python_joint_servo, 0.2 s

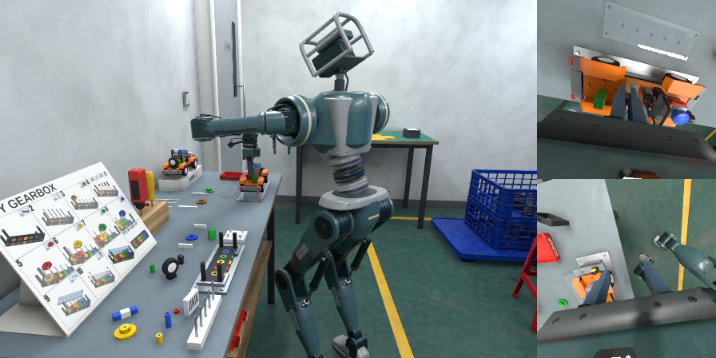R joints 96 21 -95 104 -85 86 -53, 402 -27 960, 0 0 -100, -69 -72 0, 57. L joints 83 52 -93 123 -98 85 118, 368 184 895, 0 0 -100, 72 -69 0, 7. Torso joints 381. Base. Camera -887 1035 1298, 77 -58 -27, -61 -80 -1
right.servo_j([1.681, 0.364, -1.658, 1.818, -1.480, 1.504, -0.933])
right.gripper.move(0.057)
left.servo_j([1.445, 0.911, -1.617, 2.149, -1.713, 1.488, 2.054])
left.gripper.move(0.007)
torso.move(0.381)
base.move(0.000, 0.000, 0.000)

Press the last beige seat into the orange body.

left.servo_j([1.451, 0.912, -1.612, 2.153, -1.707, 1.495, 2.056])
left.gripper.move(0.000)
